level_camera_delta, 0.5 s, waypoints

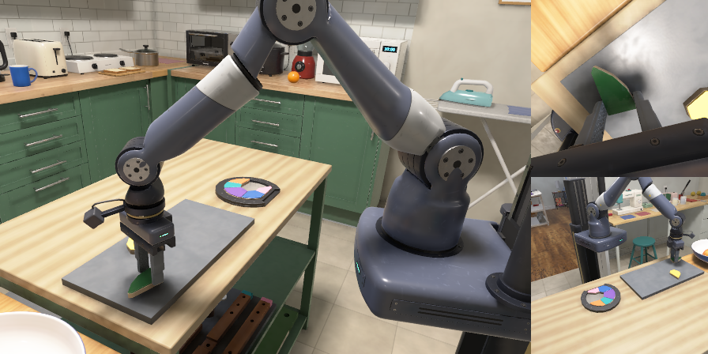R -194 458 585, 0 100 0, -73 0 68, 40. Base. Camera 1306, 2 40 92, 100 -6 0

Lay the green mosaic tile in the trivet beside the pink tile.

R556479628500562500490 B500500500
